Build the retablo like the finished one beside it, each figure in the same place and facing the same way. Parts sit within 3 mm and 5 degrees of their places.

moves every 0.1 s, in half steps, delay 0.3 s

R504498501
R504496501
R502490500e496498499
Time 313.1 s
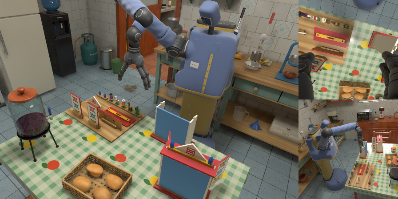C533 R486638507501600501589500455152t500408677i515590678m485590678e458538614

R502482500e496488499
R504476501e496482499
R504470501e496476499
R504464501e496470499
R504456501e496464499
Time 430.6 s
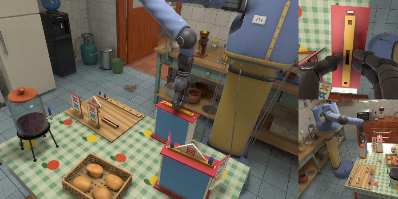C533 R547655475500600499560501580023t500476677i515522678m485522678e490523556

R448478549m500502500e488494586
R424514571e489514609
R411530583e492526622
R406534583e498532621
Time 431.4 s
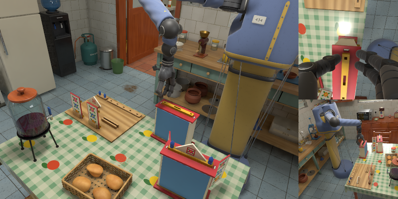C533 R523651495501600499560500580033t500472677i515527678m485527678e487524592

R409534582e518526593
R409532582e519522587
R408534584e521522580
R407532582e520516569
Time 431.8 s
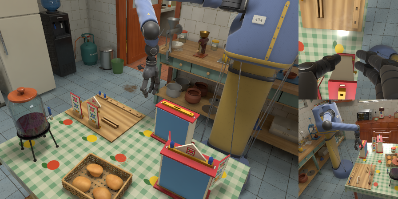C533 R503658512501600499560500580033t500472677i515527678m485527678e490529613

R407534582e518518558
R409532582501500502500
R408532584
R409530580
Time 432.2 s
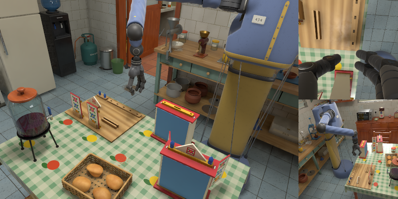C533 R485665527501600499560500580033t500472677i515527678m485527678e493532626

R409532582
R408532584
R406532583501500502500
R409530580
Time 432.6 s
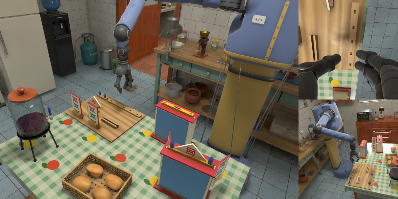C533 R464673544501600499560500580033t500472677i515527678m485527678e496535636

R407530582e491502485
R414534577e488500474
R430542563
R454546542
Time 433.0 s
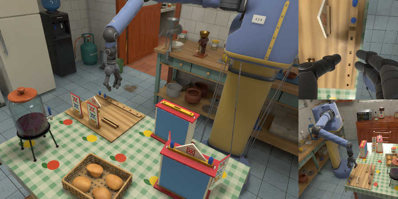C533 R441682564501600500560499580033t500472677i515527678m485527678e497537638

R480538522
R497524505e493518478
R504510501
hold
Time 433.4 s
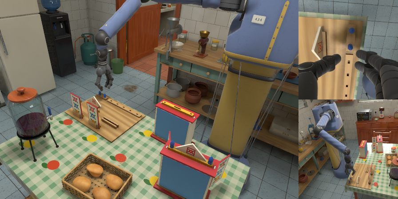C533 R427691575501600500560500580033t500471677i515527678m485527678e495538633

hold
hold
hold
R502496499
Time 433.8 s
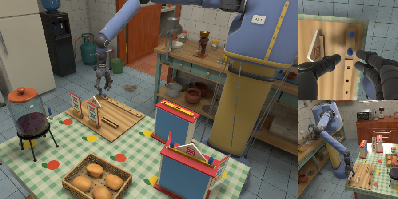C533 R427694576500600500560500580033t500471677i515527678m485527678e495540633

R502494499
hold
hold
hold
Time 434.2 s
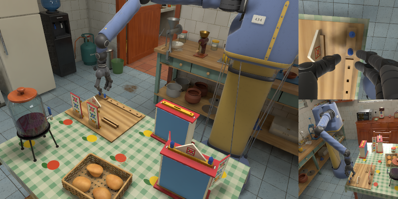C533 R427694575500600500560500580033t500471677i515527678m485527678e495540633

R503508503
R503524503e493520478
R503540503501500502500
R505550505t500505500i500496500m500496500
R503540503i500495500m500495500
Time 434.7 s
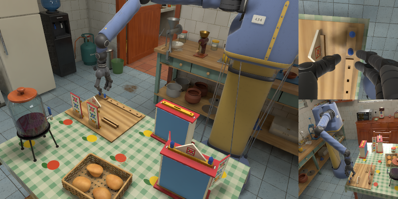C533 R427695576500600500560500580033t500472677i515527678m485527678e495541631

R504526501t500505500
R502510499t500502500i500499500m500499500
R504500501t500505498i500497499m500497499
Rt500502500i500499500m500499500
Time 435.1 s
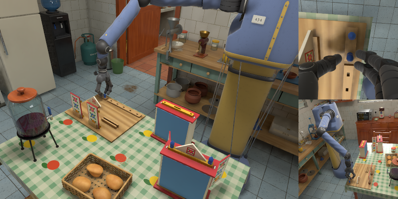C533 R427705576500600501560500580026t500476677i515524678m485524678e494544627

Rt500504498i500497499m500497499
Rt500503501i500496501m500496501
Rt500503501
Rt500502501i500496501m500497501
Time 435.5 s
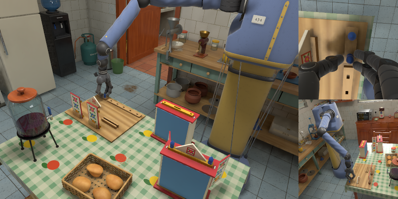C533 R427706576499600500560500580020t500479676i515522678m485521677e494545627

Rt500504500i500495500m500495500
Rt500505500i500494500m500494500
Rt500505500i500494500m500494500
Rt500499500i500494500m500499500
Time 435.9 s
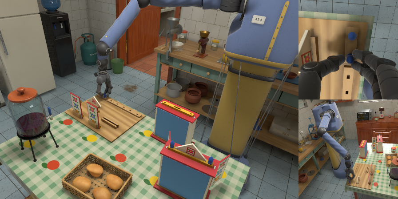C533 R427706576499600500560500580013t500482677i515518678m485518678e494545627

Rt500502499i500498499m500497499
Rt500505498i500497498m500495498
Rt500508497m500495498
hold
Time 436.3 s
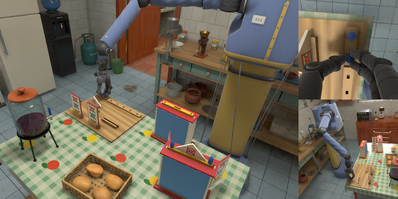C533 R427706576499600500560500580007t500485677i515513679m485514679e494545627

Ri500496499m500495498
hold
Rm500494498
R502494500i500496498
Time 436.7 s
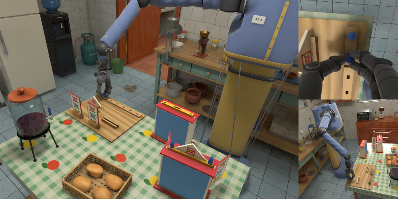C533 R427706576499600500560500580006t500486676i515513678m485514679e494545627

R502486500
R502474500t500507498
R504458501
R504442499
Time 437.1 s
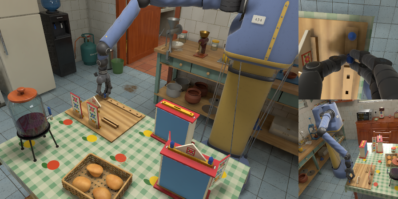C533 R427706576499600500560500580005t500486676i515513678m485514679e494544627

R512422495i500495498m500493497
R523406483t500507497
R547410460m500492497
R574424438
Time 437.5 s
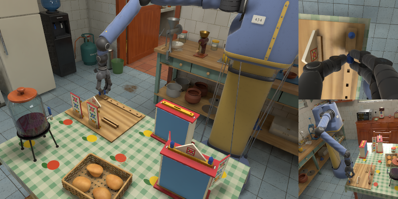C533 R427697576499600500560501580005t500486677i515513678m485514679e495542632

R588438423
R591444420
R593446420
R592446422499500498500
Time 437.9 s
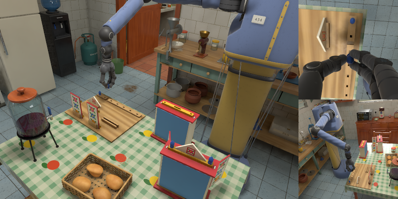C533 R438680567498600500560501580005t500486677i515513678m485514678e499539641

R594446423
R592446422
R592448422e480488464
R593450420
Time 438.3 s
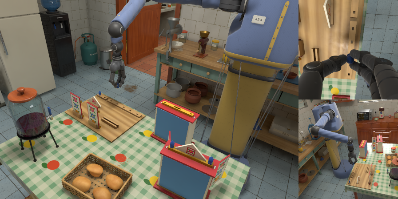C533 R457668551498600500560501580005t500486677i515513678m485514678e499538642

R593452420
R594456421
R597458419
R597462419
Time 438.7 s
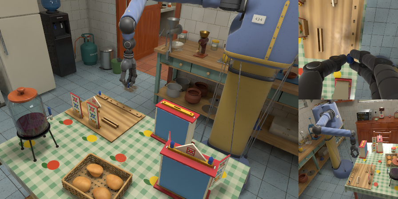C533 R479657533498600500560501580005t500486677i515513678m485514678e496535634

R599464420
R597466419
R597470418
R597472418
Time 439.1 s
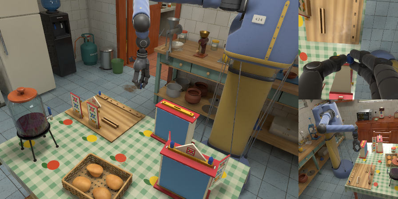C533 R497650518498600500560501580005t500486677i515513678m485514678e492534623

R597476419500500498500
R597478418
R597482418
R597482419
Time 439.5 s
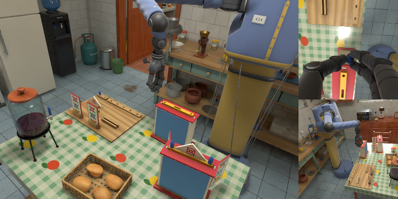C533 R517644501499600501560500580005t500486677i515513678m485514678e488533603

R597484419
R594484421e515410368
R594484421500500498500e525402362
R600484414e529422361
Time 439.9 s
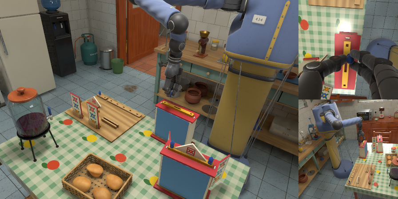C533 R538641484499600501560500580005t500486677i515513678m485514678e487533577

R588508423e534460376
R557536448e525490418
R525540473e513506458
R506532491
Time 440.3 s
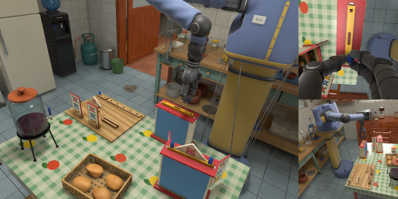C533 R557639467499600501560500580005t500486677i515513678m485514678e492520548

R500518500
hold
hold
hold
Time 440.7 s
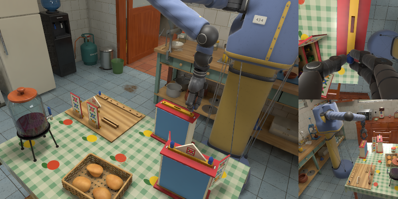C533 R562648462499600501560499580005t500486677i515513678m485514678e496520535

hold
hold
R501498502
hold
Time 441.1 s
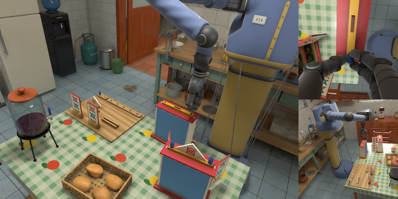C533 R562647461499600501560499580005t500486677i515513678m485514678e496520535

hold
R504498501
hold
R504498501500498500500
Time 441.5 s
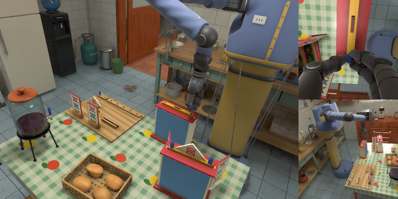C533 R562648462500600501560499580005t500486677i515513678m485514678e496520535

R504498501500492500500
R504500501502488500500
R504502501502486500500
R506502501502488500500
R506504501502490500500
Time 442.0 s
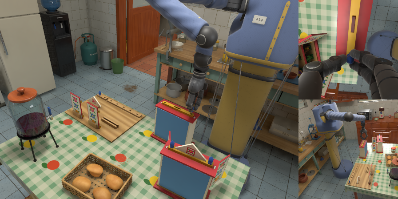C533 R562648462500600501556499583005t500486677i515513678m485514678e496520535

R504506501502494500500
R502508500
R502508500
R502508500
